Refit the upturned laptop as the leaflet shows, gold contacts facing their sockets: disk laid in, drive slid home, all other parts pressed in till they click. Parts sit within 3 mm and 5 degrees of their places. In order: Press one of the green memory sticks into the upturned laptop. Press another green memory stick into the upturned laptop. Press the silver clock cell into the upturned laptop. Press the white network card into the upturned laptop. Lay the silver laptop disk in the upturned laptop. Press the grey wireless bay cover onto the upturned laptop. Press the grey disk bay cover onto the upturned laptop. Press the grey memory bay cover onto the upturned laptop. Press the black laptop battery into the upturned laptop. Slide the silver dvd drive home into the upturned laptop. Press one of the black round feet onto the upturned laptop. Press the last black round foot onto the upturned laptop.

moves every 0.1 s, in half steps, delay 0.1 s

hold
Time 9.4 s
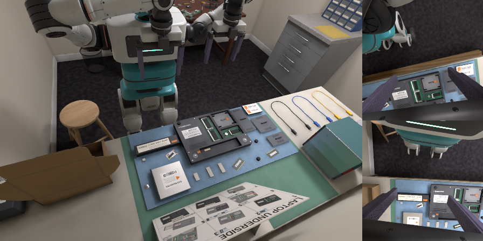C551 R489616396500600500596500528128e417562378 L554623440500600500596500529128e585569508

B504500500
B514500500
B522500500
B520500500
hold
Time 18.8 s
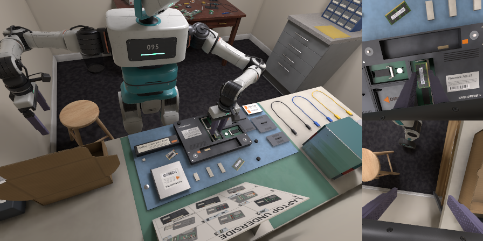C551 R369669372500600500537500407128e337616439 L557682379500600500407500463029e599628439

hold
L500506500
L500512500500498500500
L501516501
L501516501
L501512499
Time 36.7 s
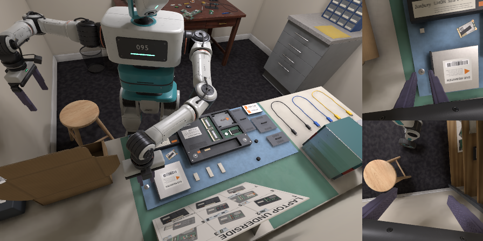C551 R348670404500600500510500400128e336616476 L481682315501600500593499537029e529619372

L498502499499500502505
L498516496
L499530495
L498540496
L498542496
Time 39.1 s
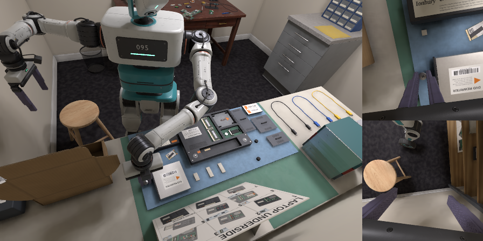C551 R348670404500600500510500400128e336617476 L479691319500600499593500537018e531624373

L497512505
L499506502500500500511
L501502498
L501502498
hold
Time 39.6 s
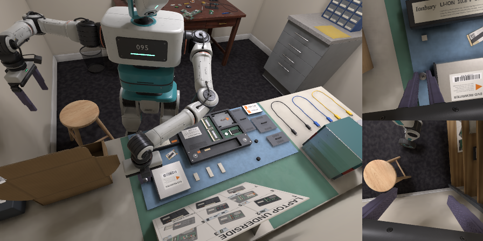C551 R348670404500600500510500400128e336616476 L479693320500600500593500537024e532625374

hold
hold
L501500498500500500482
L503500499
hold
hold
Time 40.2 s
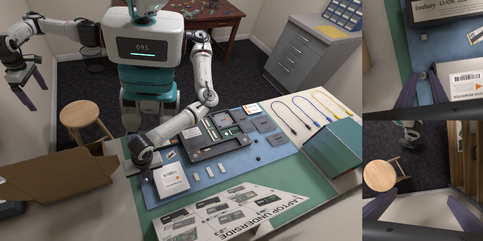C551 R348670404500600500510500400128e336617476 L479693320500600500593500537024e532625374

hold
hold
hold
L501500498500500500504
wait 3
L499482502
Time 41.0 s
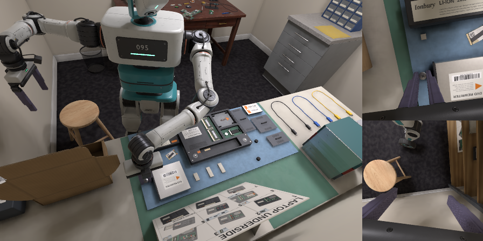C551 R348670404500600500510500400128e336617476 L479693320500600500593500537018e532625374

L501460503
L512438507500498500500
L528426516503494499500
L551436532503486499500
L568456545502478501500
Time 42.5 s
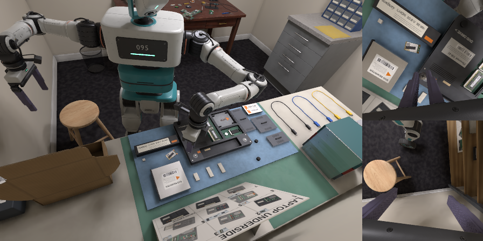C551 R348670404500600500510500400128e336617476 L526673351500600499539501592018e585619397

L582502551503452499500
L582502553503452499500
L582500553502454501500
L582502553500458500500
L582506553501462498500
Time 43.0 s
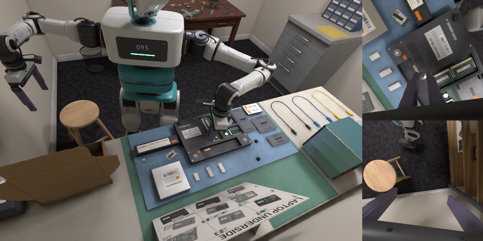C551 R348670404500600500510500400128e336617476 L549674366499600500493500600018e600616421

L580510552503466499500
L576520548500472500500
L566530542500480500500
L542532527
L521530512501498498500
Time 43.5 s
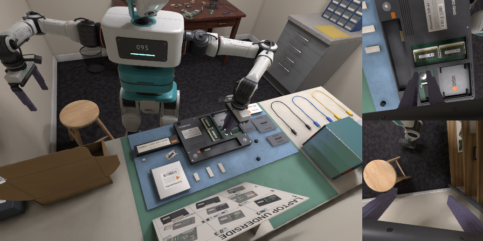C551 R348670404500600500510500400128e336617476 L570678380499600500464500593018e606608446

L509518505
L502506501
hold
hold
L500506500
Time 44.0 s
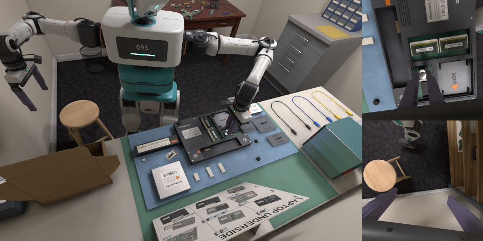C551 R348670404500600500510500400128e336617476 L573682382500600500463500593018e606607449

L498514499
L498516499
L500514500
L500512500
L500510500
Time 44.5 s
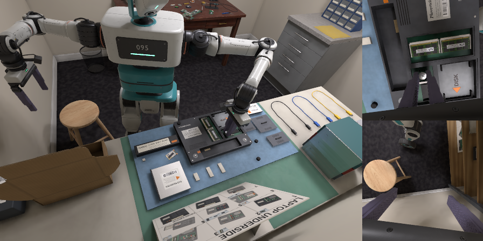C551 R348670404500600500510500400128e336617476 L573686382500600500463500593018e606608448

L500508500
L500506500500500500510
L500504500500500500507
hold
hold
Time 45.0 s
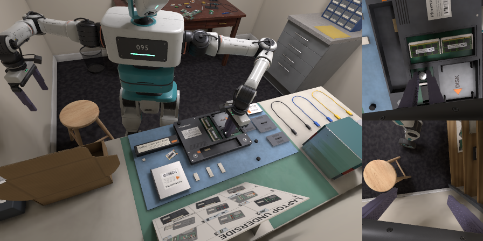C551 R348670404500600500510500400128e336617476 L573687382500600500463500593024e606608448

hold
hold
L500490500
L500482500500500500474
L500486500
L500492500
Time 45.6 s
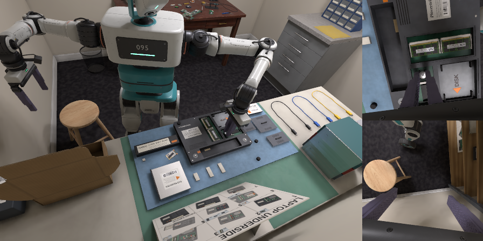C551 R348670404500600500510500400128e336617476 L573686382500600500463500593004e606608448

L500498500
L500504500
L500508500
L500510500
L500510500
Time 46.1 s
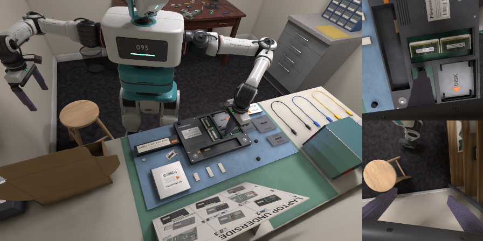C551 R348670404500600500510500400128e336617476 L573686382500600500463500593000e606608448

L500510500
L500510500
L500514500
L500518500
L500522500
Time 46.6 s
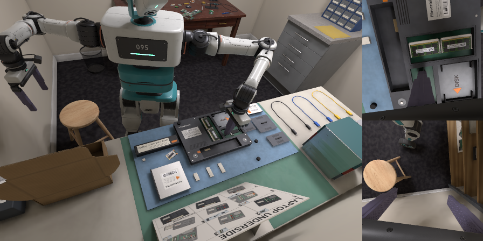C551 R348670404500600500510499400128e336617476 L573687382500600500463500593000e606608448

hold
hold
L499506502
L499494502
L499490502
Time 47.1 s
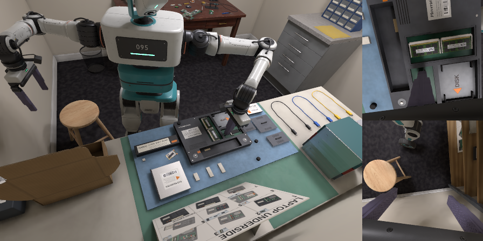C551 R348670404500600500510500400128e336617477 L573687382500600500463500593000e606608448

hold
hold
L501500498
L501498498
L498484499
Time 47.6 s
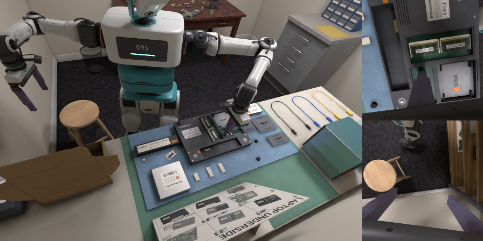C551 R348669404500600500510500400128e336617476 L573685382500600500463500593000e606608448

L490468497
L467460485500496500500
L439462473500494500535
L421472465500490500500
L415484463500486500500
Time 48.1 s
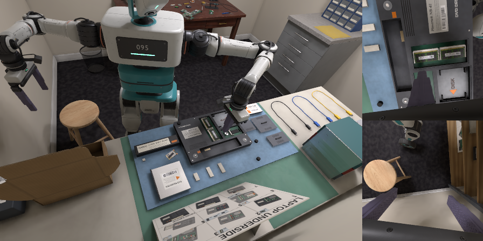C551 R348669404500600500510500400128e336617476 L566677378500600500461500592000e606610442

L410494463500486500500
L410498463500484500500e465524402
L411500461500482500500
L411500461499482502500
L410500463499482502500
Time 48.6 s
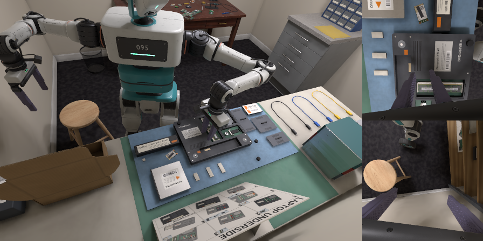C551 R348669404500600500510500400128e336617476 L541675368501600500447500585035e598618416

L410502463500482500500
L411506461500484500500
L411508461499486502500
L418514465499488502500
L430522470499490502500
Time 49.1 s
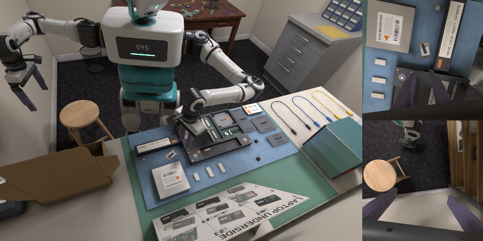C551 R348670404500600500510500400128e335617476 L516676357500600501434500575035e580623393

L454526480
L476524490
L492514498
L498504499
hold
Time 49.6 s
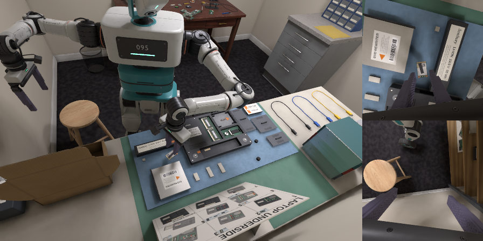C551 R348670404500600500510500400128e336617476 L505682352500600501431499572035e570627387

hold
L499516497498504499504
L498532496498508499500
L498542496500506500500
L499544497
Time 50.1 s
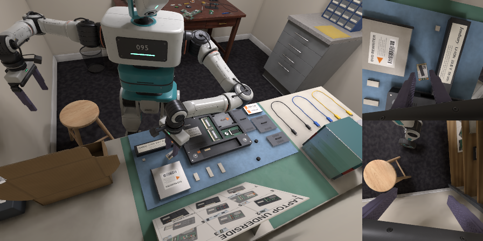C551 R348670404500600500510500400128e336617476 L505686351500600500433500575035e570628387

L498534499500502500500
L500522500
L500510500
L502504501
hold
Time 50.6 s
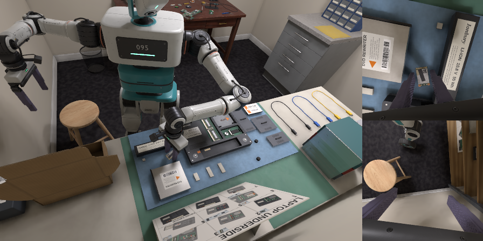C551 R348670404500600500510500400128e336617476 L504693351500600500434500575039e570631388

hold
L500500500500500500477
hold
hold
hold
hold
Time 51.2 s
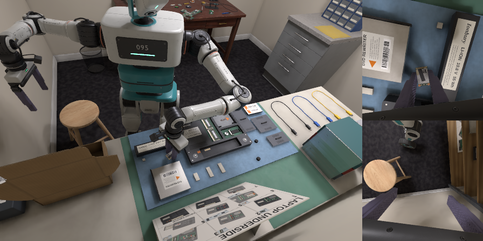C551 R348670404500600500510500400128e336617476 L504693351500600500434500575029e570631388

hold
L500482500
L502458501
L516436507
L537426515500502500500
L564440526500506500500
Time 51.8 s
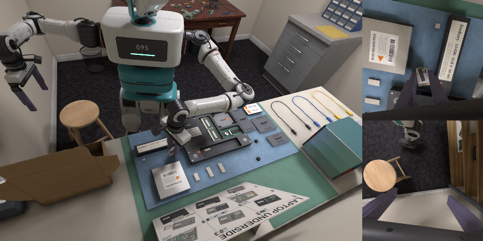C551 R348670403500600500510500400128e336617476 L507683352500600499434501575029e571628388

L584462536503508499500
L594478542503510499500
L596490543502512501500
L597498541500514500500
L597500541501514498500
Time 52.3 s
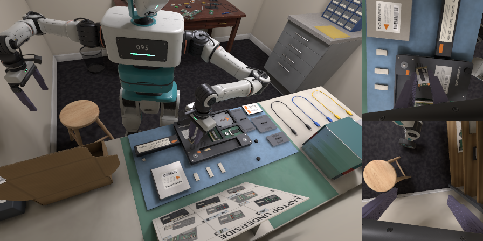C551 R348670404500600500510500400128e336617476 L534675364499600499443500582029e594620409

L597500541501514498500
L597500541503516499500
L597500541503516499500
L597502541501514498500
L597504541500512500500
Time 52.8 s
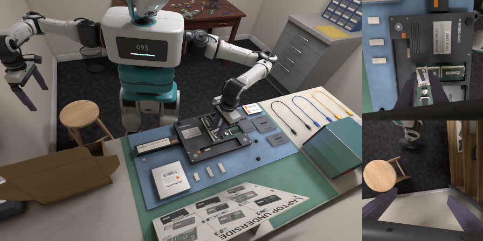C551 R348670404500600500510500400128e336617476 L558675375500600500455500589029e604614431

L594508542500512500500
L589516539500510500500
L580524534501506498500
L554530523501504498500
L528528512
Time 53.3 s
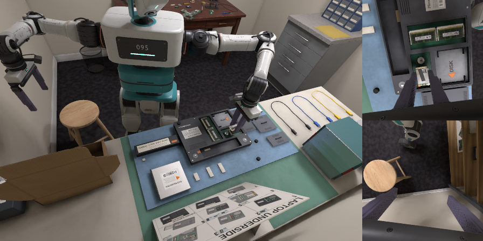C551 R348670404500600500510500400128e336617476 L582679385500600500462500593029e606604455

L511518504
hold
hold
hold
L498506499
L498514499
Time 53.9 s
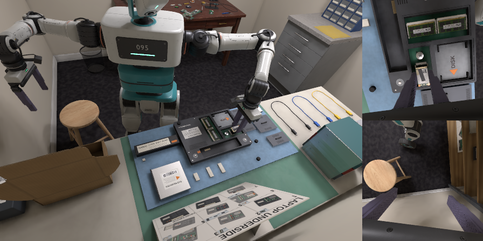C551 R348670404500600500510500400128e336617476 L584682386500600500463500593029e605602457

L500516500
L500514500
L500512500
L500508500
L500506500
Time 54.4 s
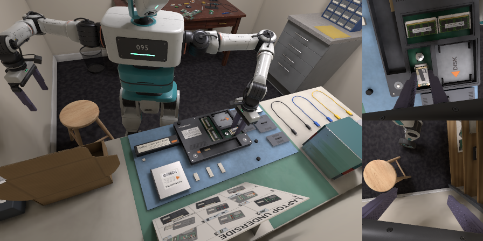C551 R348670404500600500510500400128e336617476 L584686386500600500463500593029e605603456

L500508500500498500510
L500506500500498500505
hold
hold
hold
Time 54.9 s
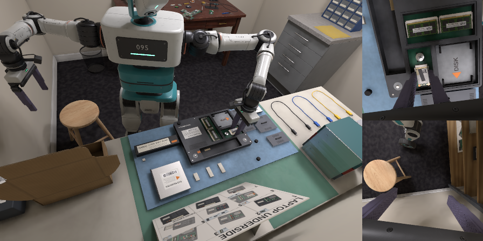C551 R348670404500600500510500400128e336617476 L584687386500600500462500593033e605603456

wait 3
L500492500
L500486500500500500490e501508505
L502482501500500500490e500506507
L503490502500500500490
L505500503500500500490
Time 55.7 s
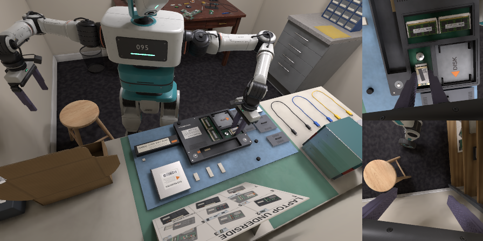C551 R348670404500600500510500400128e336616477 L584685386500600500462500593028e605604457

L503504499500500500490
L500508500
L500510500
L500510500
L500508500
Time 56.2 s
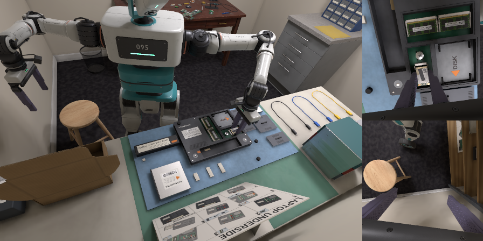C551 R348670404500600500510500400128e336616477 L585686386500600500462500593027e605604457

L500510500
L500514500
L500518500
L500522500
hold
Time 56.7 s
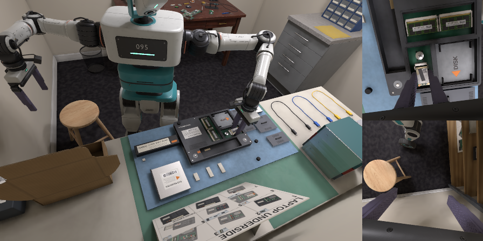C551 R348670404500600500510499400128e336616477 L585687386501600500462500593027e605604456

L500518500
L500506500
L500492500
L500490500
hold
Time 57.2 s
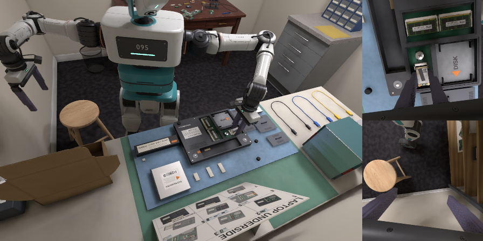C551 R348670404500600500510500400128e336616477 L585686386500600500462500593027e605604457

hold
hold
L500490500
L498480499500500500510
L500478500500500500508
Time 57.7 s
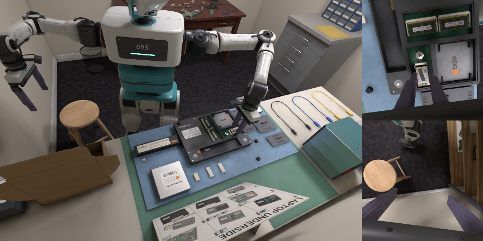C551 R348669404500600500510500400128e336616477 L585685386500600500462500593027e605603457

L500482500
L500490500
hold
L500500500
hold
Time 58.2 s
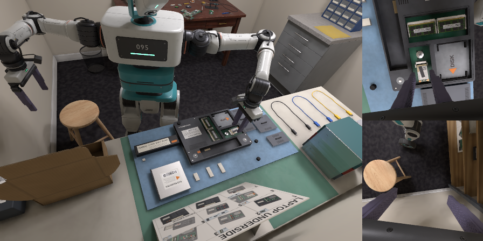C551 R348670404500600500510500400128e336616477 L585681386500600500462500593035e605603458

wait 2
L502508501
L503516502
L503522502
L503524502
L502520501
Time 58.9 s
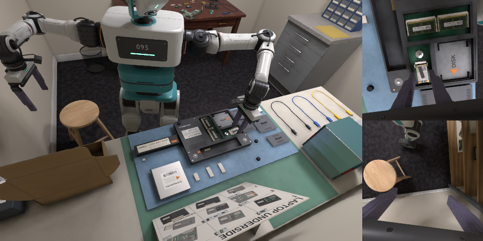C551 R348670404500600500510500400128e336616477 L585685387500600500462500593035e605603458

L500512500
L500510500
L500510500500500500500
hold
L500510500500500500481
hold
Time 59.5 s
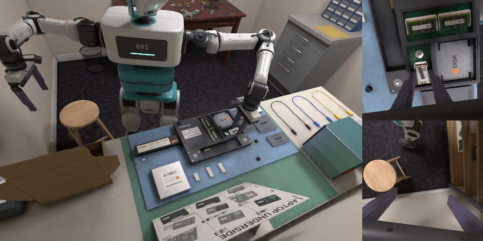C551 R348670404500600500510500400128e336616477 L585686387500600500462500593035e605603457

hold
hold
hold
hold
hold
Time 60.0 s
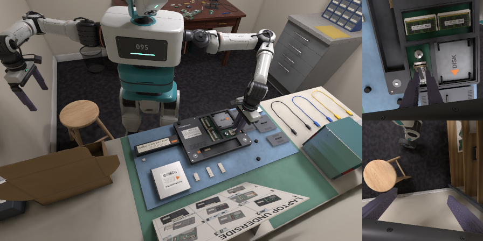C551 R348670404500600500510500400128e336616477 L585686387500600501462500593016e605603457

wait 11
L501502498500500500500
hold
hold
L500502500
hold
L500500500
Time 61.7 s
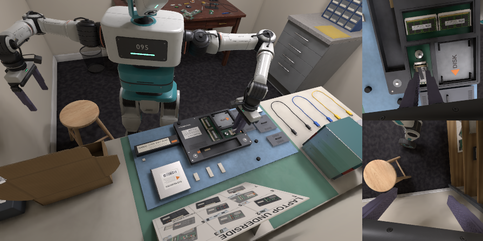C551 R348670404500600500510500400128e336616477 L585686387500600500462500593016e605603457

hold
hold
hold
L500500500500500500528
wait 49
L499498502
L499492502
L499484502
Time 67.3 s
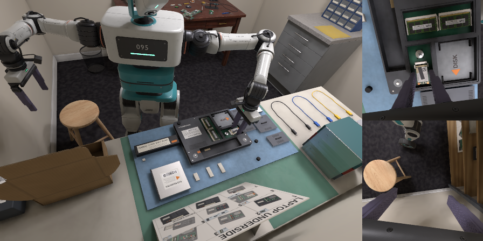C551 R348670403500600500510500400128e336616477 L586686387501600500462500593033e605603457

L500474500499500502500
L500472500
L499478497
hold
hold
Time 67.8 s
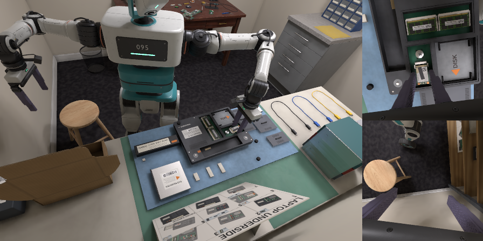C551 R348669403500600500510500400128e336616477 L585683387501600501462500592033e605603458

hold
hold
hold
hold
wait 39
L500498500
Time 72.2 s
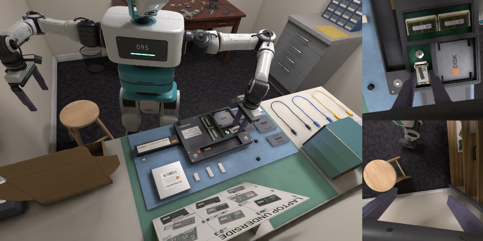C551 R348670403500600500510500400128e336616477 L585683387501600501462499592033e605603458

L500502500
L500506500
L499506502
L499508502
L499506502
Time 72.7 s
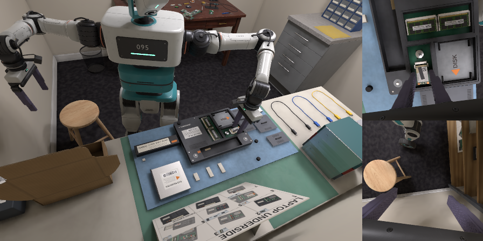C551 R348669403500600500510500400128e336616477 L586685387498600500462499593033e605603458

L499504502500500496500
L499502502
hold
L499502502500500496497
hold
L499502502500500496497
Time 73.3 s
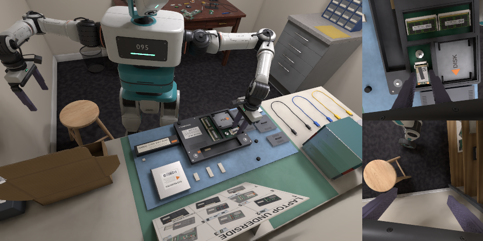C551 R348670404500600500510500400128e336616477 L586686387498600500462500593033e605602458

hold
hold
hold
hold
hold
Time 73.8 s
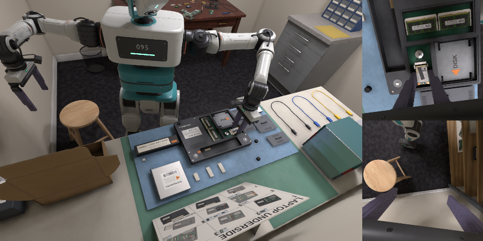C551 R348670404500600500510500400128e336616477 L586686387500600500462500593030e605603458

L500496500
L500492500
hold
L502496501
L502498501500500500469
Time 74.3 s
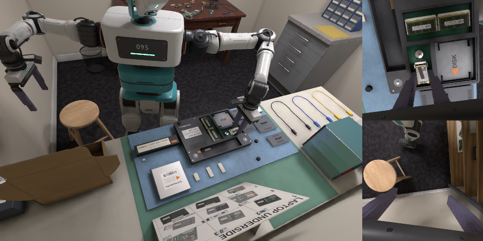C551 R348670404500600500510500400128e336616477 L586685387500600500462500593030e605603458

hold
hold
hold
hold
hold
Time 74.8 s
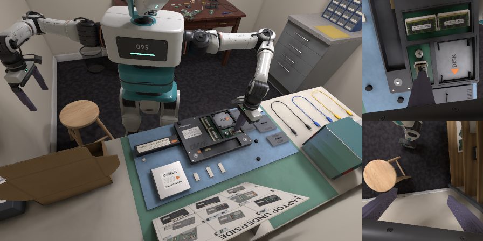C551 R348670404500600500510500400128e336616477 L586685387500600500462500593000e605602459

hold
L500504500
L500508500
L500508500
L500506500
L498506499
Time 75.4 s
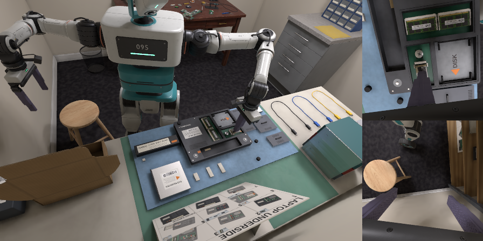C551 R348670404500600500510500400128e336616477 L586686387500600500462500593000e605602458

L497506498
hold
L495506497
hold
L492506498
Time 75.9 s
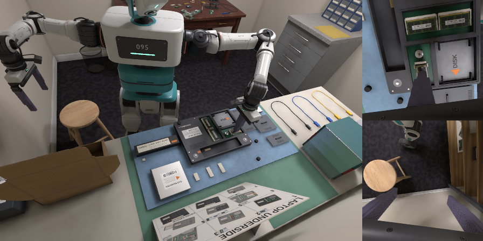C551 R348670404500600500510500400128e336616477 L586686387501600500462500592000e605603458

hold
hold
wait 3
L494504499
L492504498
L497504498
